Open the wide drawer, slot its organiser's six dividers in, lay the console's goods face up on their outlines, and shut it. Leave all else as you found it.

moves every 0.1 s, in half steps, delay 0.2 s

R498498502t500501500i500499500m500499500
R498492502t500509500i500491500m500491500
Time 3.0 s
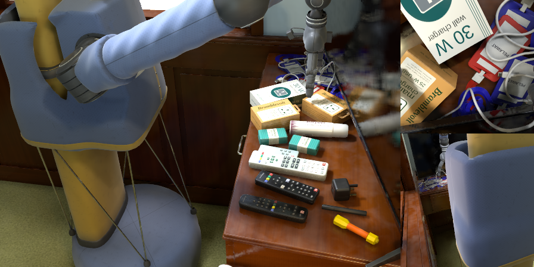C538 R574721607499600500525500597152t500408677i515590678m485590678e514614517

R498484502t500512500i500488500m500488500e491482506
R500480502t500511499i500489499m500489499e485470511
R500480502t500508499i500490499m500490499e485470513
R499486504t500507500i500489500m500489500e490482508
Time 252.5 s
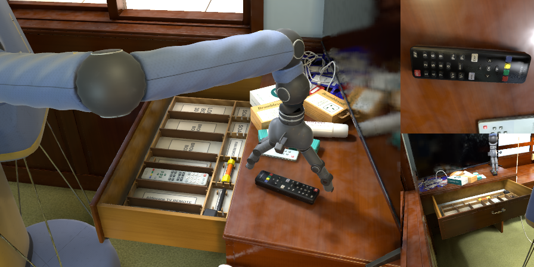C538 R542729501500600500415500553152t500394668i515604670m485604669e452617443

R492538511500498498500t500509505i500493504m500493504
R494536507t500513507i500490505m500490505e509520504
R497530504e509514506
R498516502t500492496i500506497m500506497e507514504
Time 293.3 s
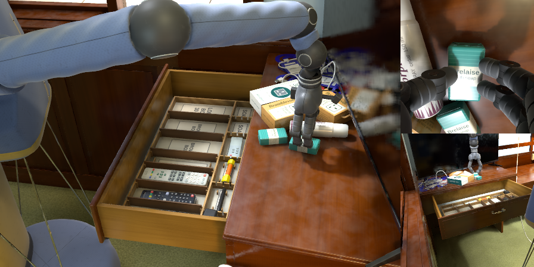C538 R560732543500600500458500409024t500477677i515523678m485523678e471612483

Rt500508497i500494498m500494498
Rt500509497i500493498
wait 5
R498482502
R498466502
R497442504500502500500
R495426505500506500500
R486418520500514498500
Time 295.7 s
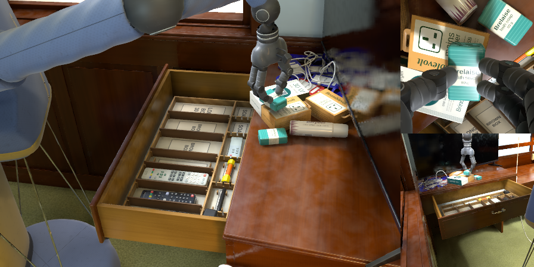C538 R538715578508600500413508451024t500477677i515523678m485523678e469601490

R449504579505538497500e514508550
R449504581503538496500e505484564
R449504581503536496500e503480568
R447504581503536496500
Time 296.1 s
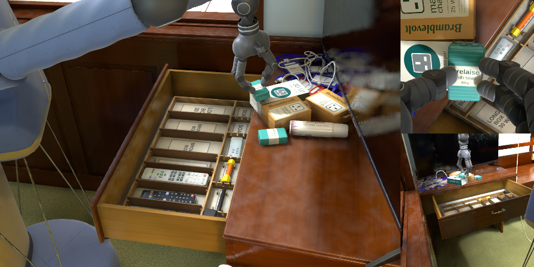C538 R528716594512599500404512475024t500477677i515523678m485523678e472602499

R449508579503536495500
R452524576503534495500e512516570
R458546567503532496500e506506579
R468572547502524498500e509518565
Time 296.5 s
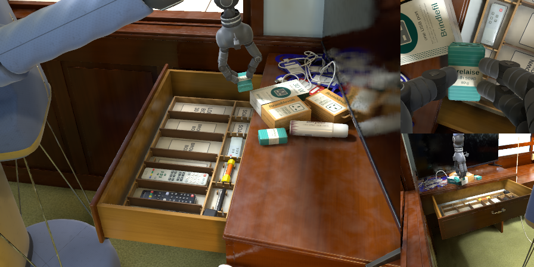C538 R517718611515599498401515502024t500477677i515523678m485523678e473599513

R483592525500514498500
R493608507
R500608502502502500500
R498604500e527588506
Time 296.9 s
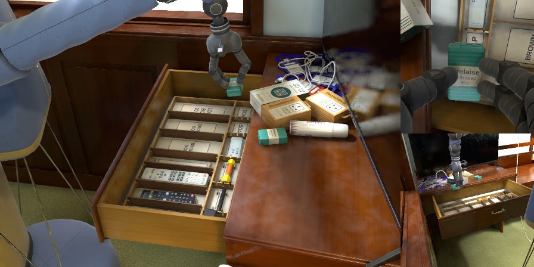C538 R511732621517599496403517519024t500477677i515523678m485523678e475604526

R498594502500502498500e523582507
R498572502e517564508
R498546502e509536506
R498520500e505522503
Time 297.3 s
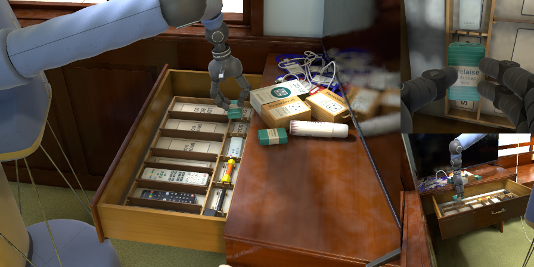C538 R511755621516599496404517521024t500477677i515523678m485523678e480620529

Re502510500
R498498502
hold
hold
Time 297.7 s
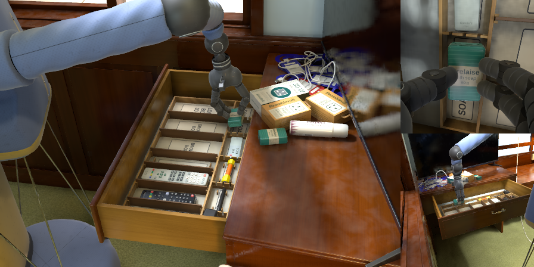C538 R511761621517598496404517521024t500477677i515523678m485523678e481625529

hold
R507510497503508505500
R515524495505514507500
R513534495505510507500
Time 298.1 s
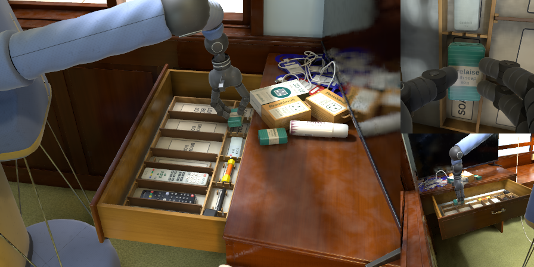C538 R511761621517599496404517521024t500477677i515523678m485523678e481625529

R506534501502504502500
R498528502
R498516502
hold
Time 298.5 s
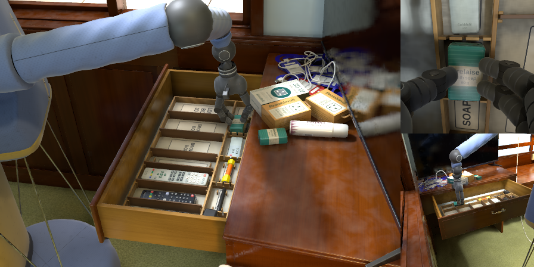C538 R513769620512599497405512528024t500477677i515523678m485523678e483631528

hold
R498498502
hold
hold
hold
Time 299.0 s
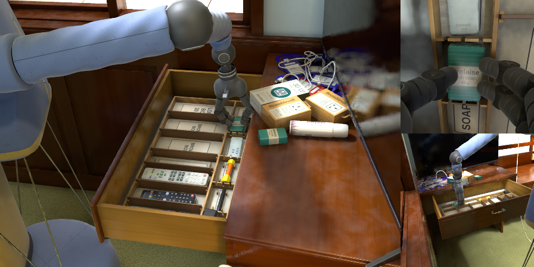C538 R513770620513599497405513528024t500477677i515523678m485523678e483633528

Rt500507497i500494498m500495498
Rt500502498i500498499m500498499
Rt500497500i500503500m500502500
Rt500495500i500504500m500504500
Rt500494501i500505500
Rt500496500i500503500
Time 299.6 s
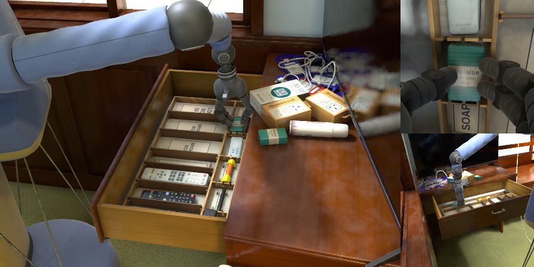C538 R513770620513599497405513528025t500476676i515524678m485524678e483633528

Rt500499500i500501500
hold
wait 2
R496490501
R491476502
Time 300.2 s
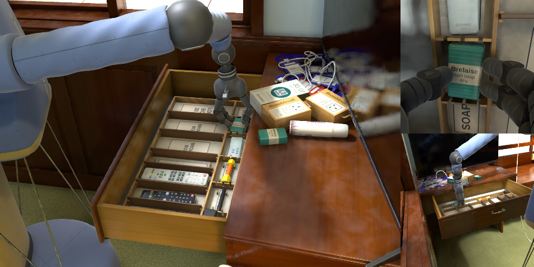C538 R513770620513599497405513528033t500471676i515527678m485527678e483633528

R487464503
R480458506e496476501
R482444507e493462496
R489424506
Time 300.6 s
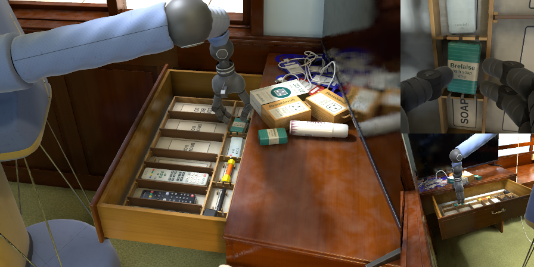C538 R511765620513599497405513528033t500472676i515527678m485527678e482629527

R495404503500498500500
R498394500
R505388497500496502500e480434486
R514390493499492504500
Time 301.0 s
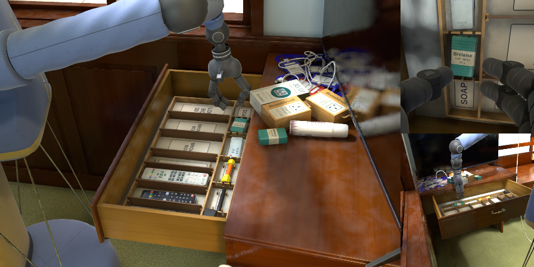C538 R510746621513599498405513527033t500472676i515527678m485527678e479617524

R529398486499484504500t500491500i500508500m500508500
R552414474499474506500t500483500i500517500m500517500
R569436463498468508500t500476500i500524500m500524500
R575460460498466508500t500474500i500527500m500527500
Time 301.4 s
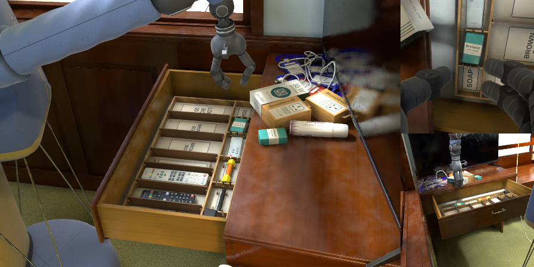C538 R516726617511599499402511516047t500464677i515534678m485534678e475605519

R578478459499464506500t500473500i500528500m500528500e496488499
R580488459497464505500t500472500i500528500m500528500e498494508
R578490459499464506500t500471499i500528499m500525500e502502513
R578492459499464506500t500476499i500523498m500523498
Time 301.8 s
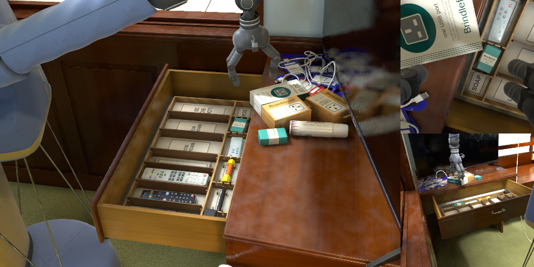C538 R530721610505600500400505494105t500436677i515563679m485563679e474602517

R566496465499468504500t500477494i500526492m500527492
R544502476498476502500t500481491i500521490m500522490
R523504488498486500500t500486492m500515492
Ri500507496
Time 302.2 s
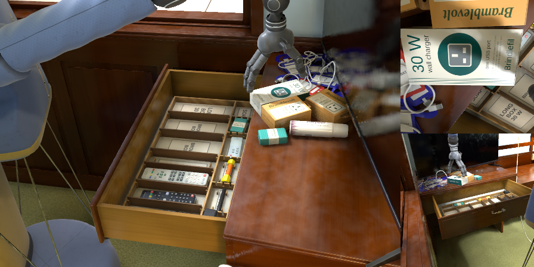C538 R545720602500600501405500470152t500404674i515595675m485595675e474602520

Rt500497498
R498498502500500500500
R498498502
hold
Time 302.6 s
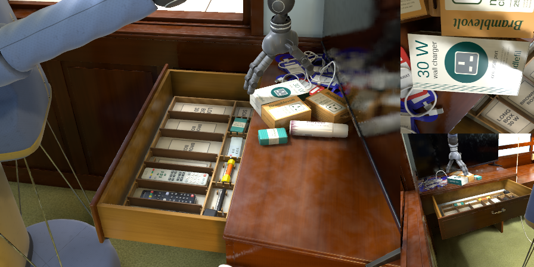C538 R547721601500600500406500466152t500393667i515605669m485605669e474602521

R498504502t500503501i500498501m500499500
R495516503t500506503i500495502m500497501
R495528503t500502501i500498501m500499500
R498534502t500503502i500497502m500498501
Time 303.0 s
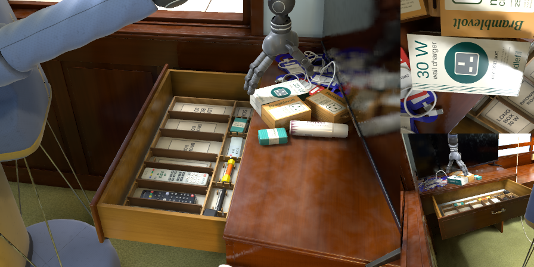C538 R547722601500600500406500466152t500395668i515605669m485604669e474602522

R498534502t500505503i500496502m500496502
R498532502t500506504i500494503m500495503
R498520502
Rt500504502i500497502m500497502
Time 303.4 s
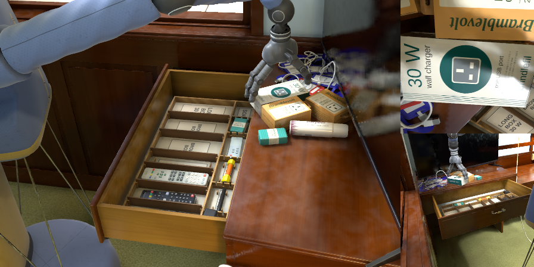C538 R547729601500600500406500466152t500400671i515600672m485601670e476607522

Rt500494497i500505498m500504499
Rt500500501i500502500m500502500
R498498502i500499501m500500501
Rt500505503i500496503m500496503
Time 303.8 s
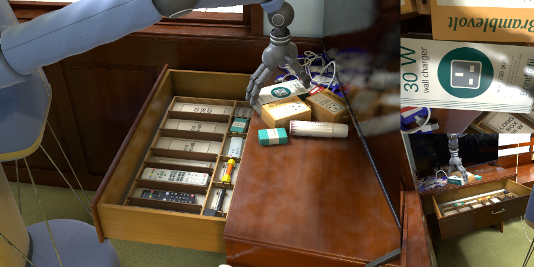C538 R547731601500600500406500466152t500401672i515599673m485600672e476608521

Rt500506503i500496503m500495503
Ri500496503m500495503
Rt500498499i500494503m500495503
Ri500498501m500496503
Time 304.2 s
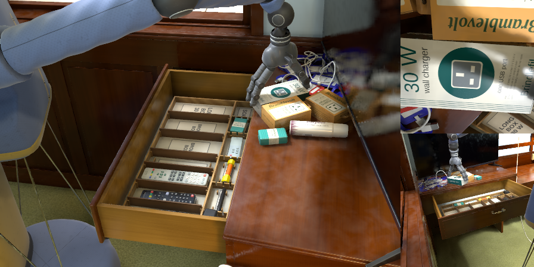C538 R547731601500600500406500466152t500405675i515596675m485596675e476608521

Rt500501500i500497501m500499500
R498498502t500505502i500494502m500497501
Rt500509503i500492503m500495501
Rt500508503i500492503m500494502
Rt500509504i500491504m500493503
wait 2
Ri500492503
R498496502
R498484502
R498470502
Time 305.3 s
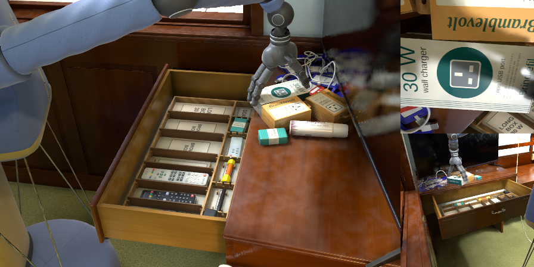C538 R547731601500600500406500466152t500404674i515593677m485593677e476608521

R493452505500504500500
R483444513500506500500
R456458534500512500500
R429484557500516500500e498492518
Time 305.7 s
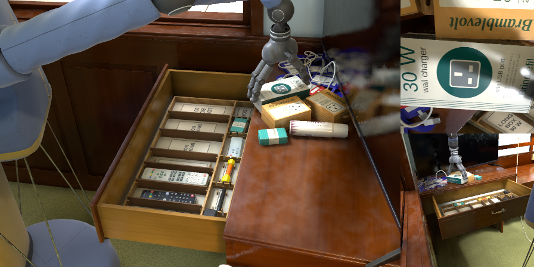C538 R547727601500600500406500467152t500404674i515592677m485592677e475606521

R415500568498520502500
R412502570500520502500
R410502570500520500500
R413502568500520500500
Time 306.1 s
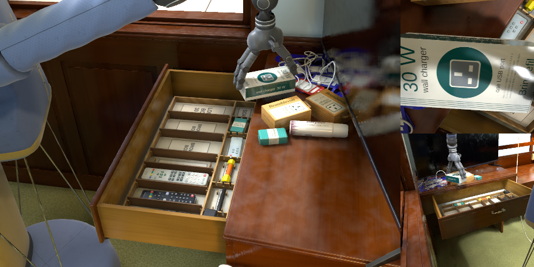C538 R532722612500600500402500480152t500404674i515592677m485592677e474602524

R410502571500520502500
R410504571502520502500e505512538
R412506572502520502500e502510539
R413506568500520500500
